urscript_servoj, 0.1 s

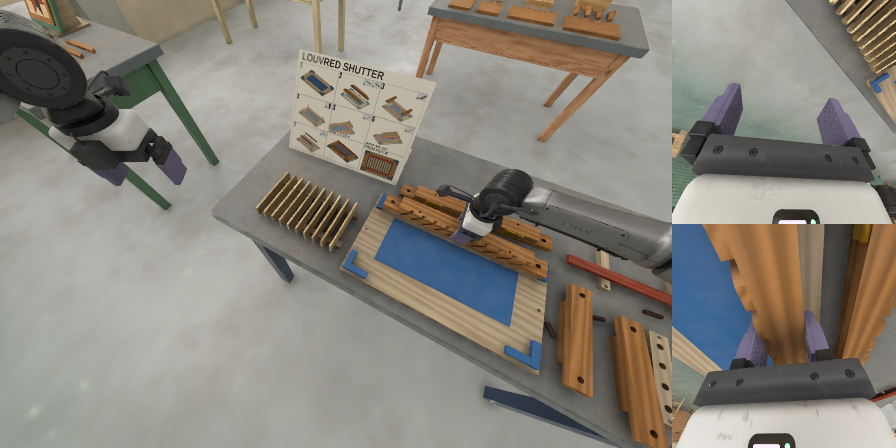R joints 92 60 -107 103 -93 73 -17, 503 -348 46, 1 2 -100, 87 -50 0, 44. L joints 117 56 -102 101 107 -97 45, 500 323 290, 0 0 -100, 0 -100 0, 94. Torso joints 307. Base. Head -1 61. Camera 226 -1 587, 49 -1 -87, -2 -100 0
servoj([1.5972, 1.0505, -1.8744, 1.8048, -1.6192, 1.2709, -0.2919]) # right
rq_move(136) # right
servoj([2.0421, 0.9808, -1.7858, 1.7713, 1.8620, -1.6972, 0.7829]) # left
rq_move(0) # left
set_torso([0.307])
set_base([0.000, 0.000, 0.0000])
set_head([-0.0171, 1.0592])

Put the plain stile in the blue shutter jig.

servoj([1.5906, 1.0471, -1.8746, 1.7995, -1.6230, 1.2649, -0.2923]) # right
rq_move(165) # right
